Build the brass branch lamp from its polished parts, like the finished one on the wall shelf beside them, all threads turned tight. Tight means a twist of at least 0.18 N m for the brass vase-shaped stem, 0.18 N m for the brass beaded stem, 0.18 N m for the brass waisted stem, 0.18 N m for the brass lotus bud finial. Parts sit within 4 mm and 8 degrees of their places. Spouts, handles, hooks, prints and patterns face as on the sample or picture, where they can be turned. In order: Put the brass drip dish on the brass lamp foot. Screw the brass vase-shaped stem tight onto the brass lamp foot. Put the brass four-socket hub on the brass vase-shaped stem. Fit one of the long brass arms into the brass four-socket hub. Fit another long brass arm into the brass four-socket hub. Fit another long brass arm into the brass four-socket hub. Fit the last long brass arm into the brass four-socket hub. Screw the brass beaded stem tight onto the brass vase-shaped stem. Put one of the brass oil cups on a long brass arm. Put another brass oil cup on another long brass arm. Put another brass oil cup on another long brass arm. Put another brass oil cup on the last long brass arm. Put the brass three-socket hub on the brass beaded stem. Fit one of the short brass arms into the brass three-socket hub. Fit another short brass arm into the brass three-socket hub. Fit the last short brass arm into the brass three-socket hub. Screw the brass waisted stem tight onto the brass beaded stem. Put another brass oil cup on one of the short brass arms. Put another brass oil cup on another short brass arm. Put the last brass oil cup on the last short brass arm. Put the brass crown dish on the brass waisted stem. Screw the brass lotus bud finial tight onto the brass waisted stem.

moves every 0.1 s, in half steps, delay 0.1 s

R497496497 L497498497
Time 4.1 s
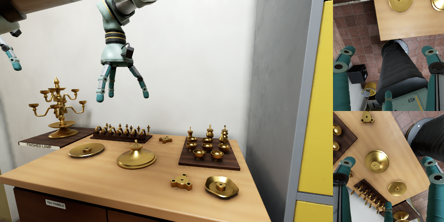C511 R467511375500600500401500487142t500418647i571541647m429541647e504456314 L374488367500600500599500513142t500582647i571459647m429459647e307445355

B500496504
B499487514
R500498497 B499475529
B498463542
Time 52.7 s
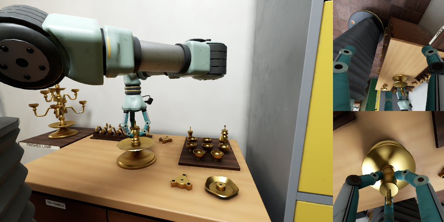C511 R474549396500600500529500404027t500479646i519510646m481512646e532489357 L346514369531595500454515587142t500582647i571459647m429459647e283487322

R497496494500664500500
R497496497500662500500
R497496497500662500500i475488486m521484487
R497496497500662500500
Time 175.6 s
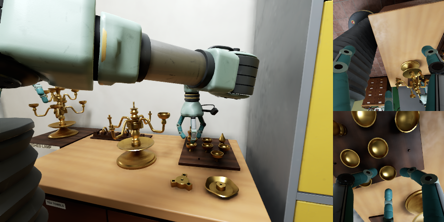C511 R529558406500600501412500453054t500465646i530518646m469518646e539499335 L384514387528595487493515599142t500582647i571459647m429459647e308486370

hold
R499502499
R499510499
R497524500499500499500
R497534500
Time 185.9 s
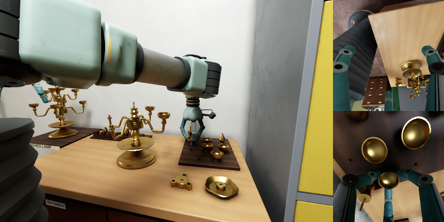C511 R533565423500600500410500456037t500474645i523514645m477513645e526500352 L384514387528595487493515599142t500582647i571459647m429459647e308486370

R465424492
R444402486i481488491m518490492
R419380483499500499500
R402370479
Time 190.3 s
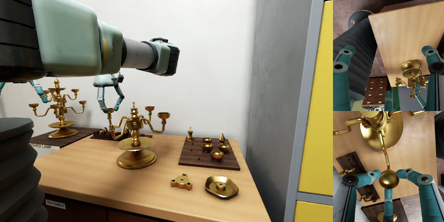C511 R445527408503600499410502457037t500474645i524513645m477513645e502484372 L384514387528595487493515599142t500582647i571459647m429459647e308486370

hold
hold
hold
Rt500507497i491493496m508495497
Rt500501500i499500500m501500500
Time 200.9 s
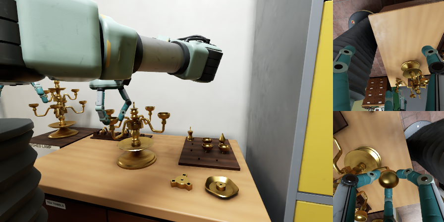C511 R461528368501600503408502461037t500473646i524513646m478513646e526489354 L384514387528595487493515599142t500582647i571459647m429459647e308486370

hold
R500498497
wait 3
Rt500510496i489492495m511493495
Rt500503499i496497499m504498499
Rt500499500i501500500m499500500
Rt500498500i502501500m498501500
R500496497t500497500i503501500m497501500
R500490497t500496500i503502500m497502500
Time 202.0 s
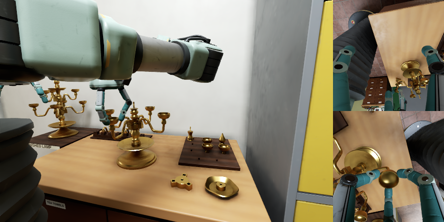C511 R461528368501600503408502461041t500471646i525514646m476514646e526489353 L384514387528595487493515599142t500582647i571459647m429459647e308486370

R504474496499502499500t500498500
R512458495t500498500i502502500m497502500
R536452489500506500500t500498500m497502500
R564458481500508500500t500499500m498501500
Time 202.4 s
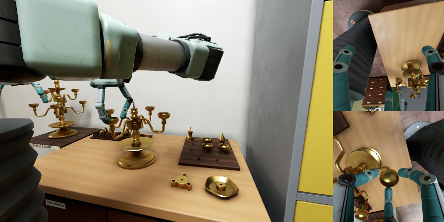C511 R462526368502600503408503461048t500468646i528516646m473516646e526487353 L384514387528595487493516599142t500582647i571459647m429459647e308486370

R597492473499512501500
R623532465499516501500i500500501
R635576463499518501500
R637608463499518501500
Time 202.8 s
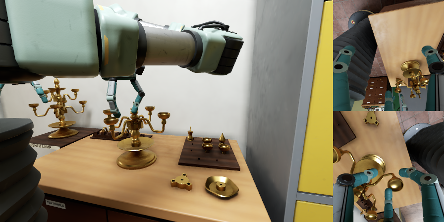C511 R474523365501600503406502466051t500467646i529516646m471517646e536486341 L384514387528595487493515599142t500582647i571459647m429459647e308486370

R633628464497516500500
R630636464497516500500
R625638464499516499500t500500501
R619634467500516500500
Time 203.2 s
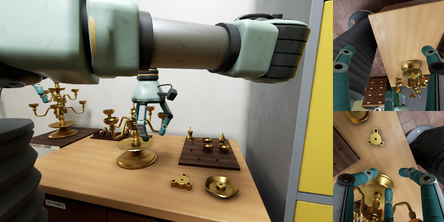C511 R494540360500600501403500474051t500467646i529516647m471517646e547490315 L384513387528595487493515599142t500582647i571459647m429459647e308486370

R600618470500514500500
R582598476500510500500
R553568484
R529542490501504499500
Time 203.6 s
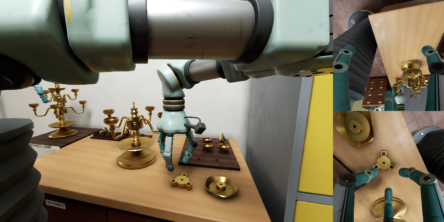C511 R510559356500600500402500482051t500466647i529516647m471517646e550488299 L384513387528595487493515599142t500582647i571459647m429459647e308486370

R512520495
hold
R500500497
hold
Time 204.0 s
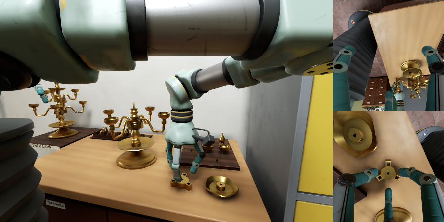C511 R514565355500600500401500483051t500466647i529516647m471517646e550488297 L384514387528595487493516599142t500582647i571459647m429459647e308486370

hold
R499502499
R499510499
R499522499
R497534497
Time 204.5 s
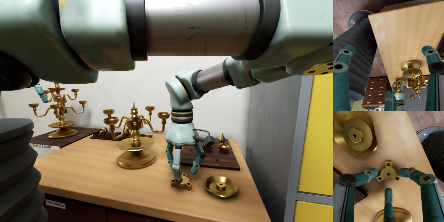C511 R515566355500600501401500483051t500466647i529516647m471517646e550488297 L384514387528595487493515599142t500582647i571459647m429459647e308486370

R497536497500500500500
R497532497t500505500i496498500m503498501
R497520497t500506500i495497500m509495501
Rt500506499i495497499
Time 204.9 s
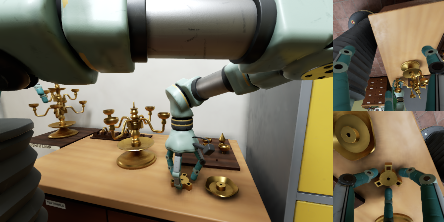C511 R514571355500600500401500483049t500468647i528516647m472516646e550489298 L384514387528595487493515599142t500582647i571459647m429459647e308486370

Rt500506500i495497500m505497500
Rt500501500i499499500m502499499
Rt500508497i491495496m510494495
Rt500513494i483491492m518489491
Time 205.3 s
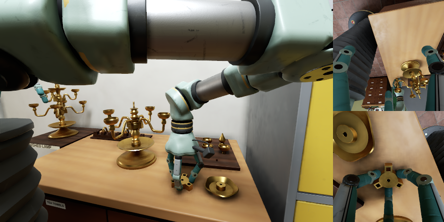C511 R514572355500600500401500483038t500473647i524513647m477513647e550489298 L384514387528595487493515599142t500582647i571459647m429459647e308486370

Rt500515494i482490491m519489490
Rm519489491
R499494499t500514494i482489491m519488490
R499488499
R497470500
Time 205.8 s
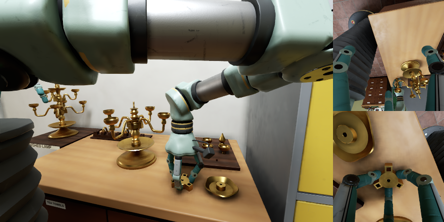C511 R514573355500600500401500483035t500474646i522513646m479512646e550489299 L384514387528595487493516599142t500582647i571459647m429459647e308486370

R494448503500498500500
R487414509500496500500
R478382518500492500500
R469354526500490500500t500517492i479488489m521487488
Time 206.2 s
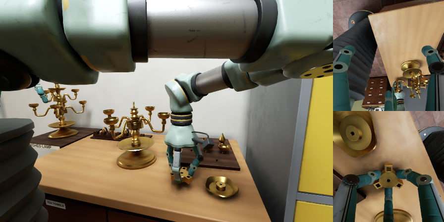C511 R514565356500600500402500482035t500474646i522513646m479512646e550488298 L384514387528595487493515599142t500582647i571459647m429459647e308486370

R463336534500486500500t500519491i477486487m524486486
R456328538500484500500t500521490i474484485m526484484
R453326541500482500500t500521490i474484484m527484484e488502593
R446332547500480500500
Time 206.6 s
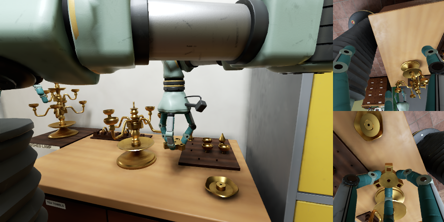C511 R509542361500600501403500475034t500475646i522513646m479512646e550488302 L384514387528595487493515599142t500582647i571459647m429459647e308486370

R437344556500478500500
R421368570499472501500
R405392585499466501500e439450655 Le503500503
R390414602497460500500e426436656
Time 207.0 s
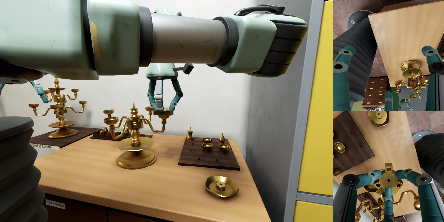C511 R500520370500600501407500464034t500475646i522513646m480512646e546487320 L384514387528595487493515599142t500582647i571459647m429459647e308486370

R381432610499456499500e415426647
R385450609500458497500e410434632
R393466599501462499500
R416488577503470500500
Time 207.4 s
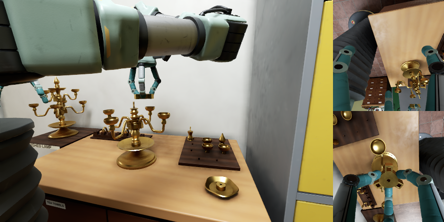C511 R483510387500600499417500444034t500475646i522513646m480512646e534478342 L384514387528595487493516599142t500582647i571459647m429459647e308486370

R440506553503478500500
R466514528
R482514513
R493508504
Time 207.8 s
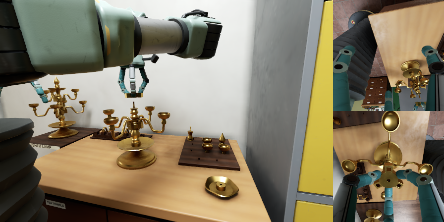C511 R474511395500600500424500435034t500475646i522513646m480512646e526475353 L384514387528595487493516599142t500582647i571459647m429459647e308486370

hold
Ri475483484m526485484
hold
hold
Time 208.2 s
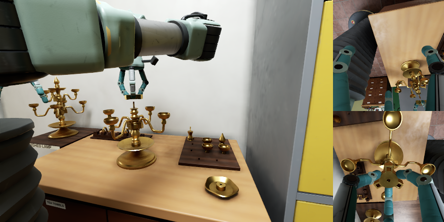C511 R474512396500600500424500435034t500475646i522513646m480512646e525476354 L384514387528595487493515599142t500582647i571459647m429459647e308486370

hold
R497498497500498500500
R496500496
R494502497
R494506497500498500500
R496508498
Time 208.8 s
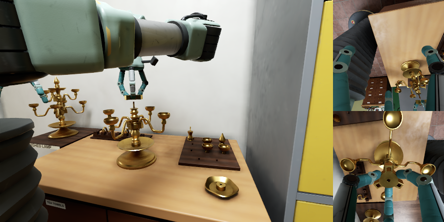C511 R473513396500600500425500434034t500475646i522513646m480512646e525476354 L384514387528595487493516599142t500582647i571459647m429459647e308486370

R497510497i474483484m525484485
R497512497
R497516497
R497520497
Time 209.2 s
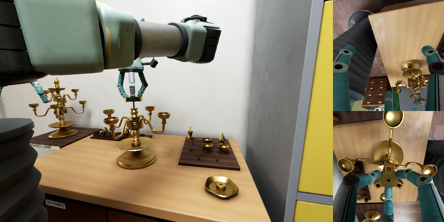C511 R473515396500600500425500434034t500475646i522513646m480512646e525477354 L384514387528595487493516599142t500582647i571459647m429459647e308486370

R499524496
R499528496
R499524496
R497518497
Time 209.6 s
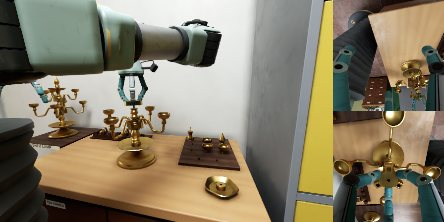C511 R473518396500600500425500434034t500475646i522513646m480512646e525480354 L384514387528595487493515599142t500582647i571459647m429459647e308486370

R497510497
hold
hold
hold
